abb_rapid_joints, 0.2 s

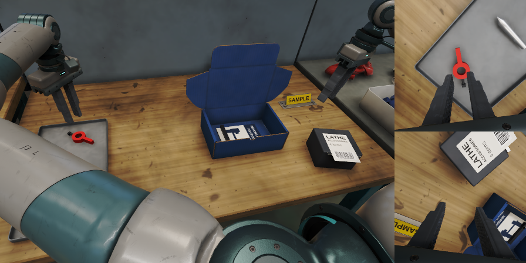R joints 78 48 -61 105 93 -101 30, 588 -247 172, 0 20 -98, -44 88 18, 52. L joints 92 56 -93 67 92 -89 66, 675 544 107, 0 -1 -100, -82 57 -1, 24. Torso joints 626. Base. Camera 33 315 612, 70 -18 -69, -20 -98 5
T_ROB_R: MoveAbsJ [77.5,48.0,-61.4,105.4,93.4,-101.0,30.4], vmax, fine, tool0;
T_ROB_R: g_MoveTo 52.1;
T_ROB_L: MoveAbsJ [92.2,56.4,-92.8,67.3,92.2,-89.4,66.2], vmax, fine, tool0;
T_ROB_L: g_MoveTo 24.1;
Set_torso [626.4];
Set_base [0.0,0.0,0.0];

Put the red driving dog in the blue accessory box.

T_ROB_R: MoveAbsJ [77.6,48.0,-61.4,105.4,93.5,-101.1,30.5], vmax, fine, tool0;
T_ROB_L: MoveAbsJ [90.2,56.0,-94.5,65.4,92.0,-85.7,66.0], vmax, fine, tool0;
Set_torso [624.9];
